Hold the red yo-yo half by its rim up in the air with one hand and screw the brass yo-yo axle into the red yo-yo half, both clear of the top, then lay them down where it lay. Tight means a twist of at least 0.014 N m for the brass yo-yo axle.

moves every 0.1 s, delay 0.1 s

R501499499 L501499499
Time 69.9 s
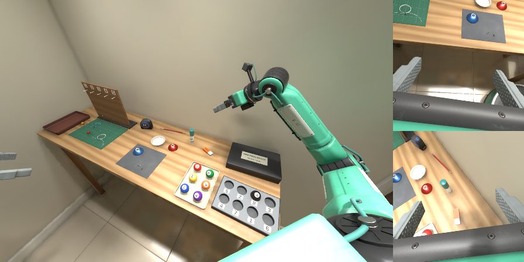C539 R533575386448567553575506566110e624597323 L372586317537568563587498450110e348583196

R501497499 L501497499
R501492499e499493501 L500492499e500494502
R500485499e499486500 L500485499e500486501
R501478499e499480501 L500478499e500481502
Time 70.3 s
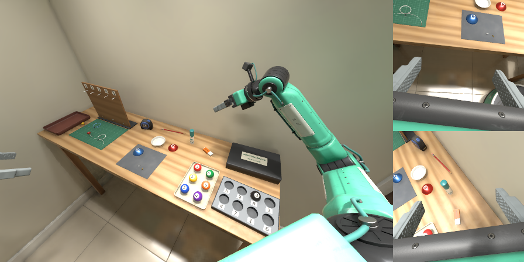C540 R533575386448567553575506566110e624597323 L372586317538568563587498450110e348583196

R501474499e498478503 L501474498e500481504
R501474499e497478503 L501474499e500481504
R500477499e498479502 L501476499e500480503
R500479499e499480500 L500479499e500481502
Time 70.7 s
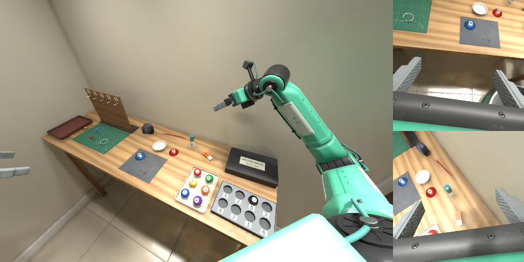C539 R533573386448567553575506566110e623596324 L372584317537568563587498450110e348582196

R501479499e499479500 L500479499e500481502
R501477499e499479501 L501478499e500480502
R501479499e499480501 L501478499e500480502
R501479499e499481500 L501479499e500481502
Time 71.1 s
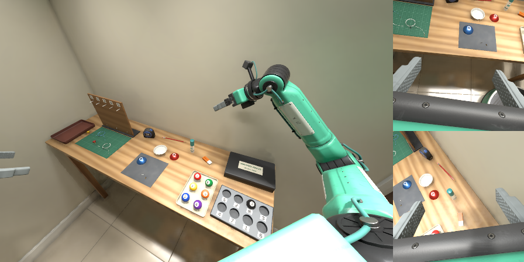C539 R533573386448567553575506566110e623596324 L372584317537568563587498450110e348582196

R501479499e499480500 L501479499e500481502
R501479499e499479500 L501478498e500481502
R501482499e500481499 L500482498e501481500
R501489499e501487498 L500490499e501486500
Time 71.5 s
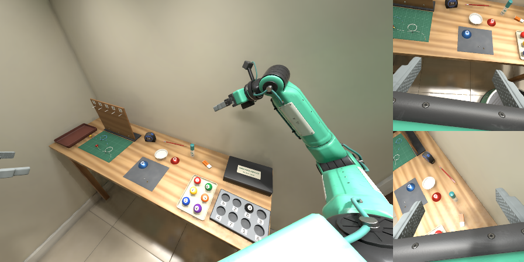C539 R533574386448567553575506566110e624597323 L372585317537568563587498450110e348583196

L501496499
R500499499
hold
hold
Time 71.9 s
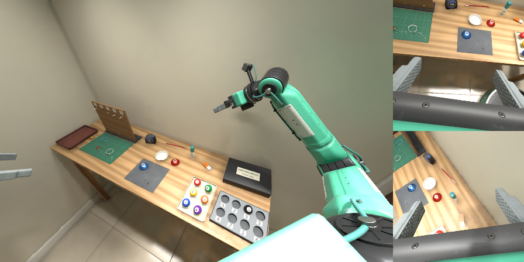C539 R533575386448567553575506566110e624597323 L372586317537568563587498450110e348583195

hold
R499501499498501502460 L505503501499499500460
R495504500495502504460 L511510504496498501460
R489509501491503506460 L520519509493497501460
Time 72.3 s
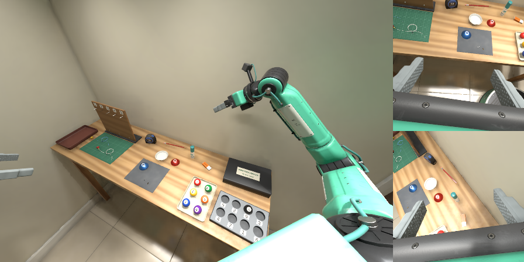C539 R531576386447568551576511564082e623598324 L374588318536570561588497452082e348584198

R485512502487505508460 L528528513490496501460
R480517502483507510460 L534536517487494502460
R476520502479508512473 L539540519485493502473
R474522503477509512500 L542542519485492503500
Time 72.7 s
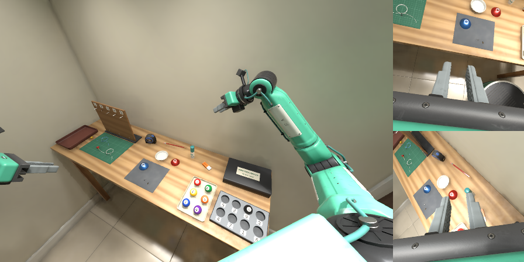C539 R523583387441571539578537551016e614604327 L388604325530581550591491460016e350593213

R473522503475510512500 L542543519485492503500
R473522502475511510500 L541542519486492503500
R474521502475510509500 L541542518486492504500e525526552
R473521502474510508500 L542542518486491505500
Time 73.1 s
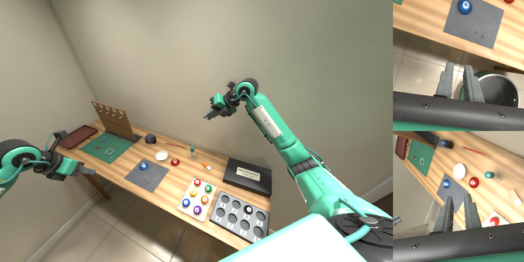C540 R512592388436573523577560524016e605609329 L403620332522591536595488472016e356601229

R473521502473510507500 L542542518486491505500
R474522502473510505500 L540541518487491505500
R473523504472509505500e465510507 L541542519487491505500
R473524506469508504500e462508507 L540542520487491506500
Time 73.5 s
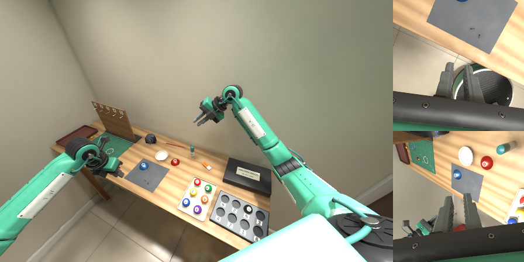C539 R499602390432573508571568481016e590615333 L423641343510598516599492490016e373612257

R474525506467505504500 L538541520488492506500
R475525506467504503500 L531539516490493505500
R501499500499499501500 L495493497502501499500
hold
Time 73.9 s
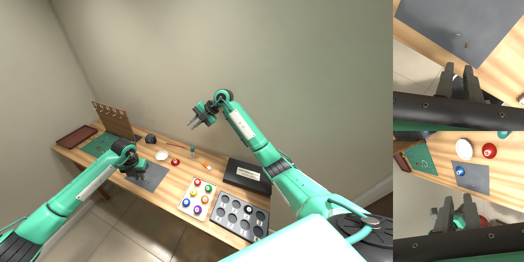C540 R494607390432574505568565465016e585617331 L432652346504600506600496497016e382615265

L489485493
L502499498
L501498500
hold
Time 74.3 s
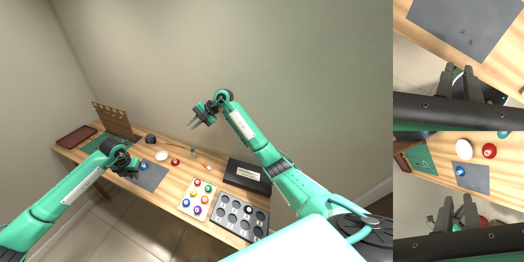C539 R494606390432573503568565465016e586617332 L430649345506599509600495495016e380614263

R499499496 L502503500499500501500
R496501492498499501500 L507509502498499502500
R490506485494501500500 L513516504496499502500
R483513479488503499500 L515522504496498502500
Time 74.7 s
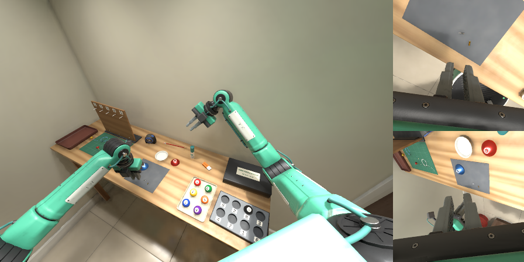C540 R492608386432573500567563462016e584618331 L433653346503600505600497497016e383615266

R474523475481506499500 L515528504496498503500
R469531473476508497500 L513531504496498503500
R469533475475509496500 L508527503
R473529480478508496500e473513494 L503521501
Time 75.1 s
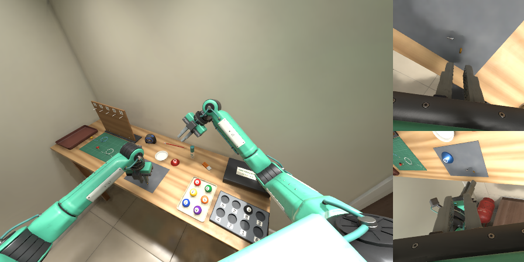C540 R480620376434573484564544437016e575624329 L438666349500600500600500499016e390618269

R481521486484506496500e478509495 L501514499
R488514490489503497500 L501509498500500500500
R495505495495501499500
hold
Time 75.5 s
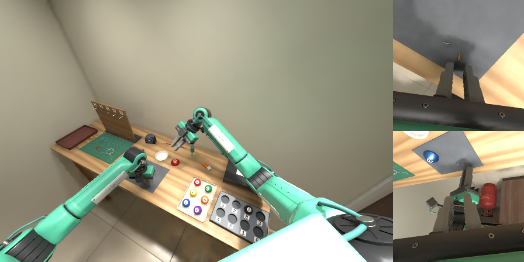C540 R474627372436572474562529427016e570627327 L439670349500600500600500499016e391620269

hold
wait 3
R500498498 L500498499
hold
hold
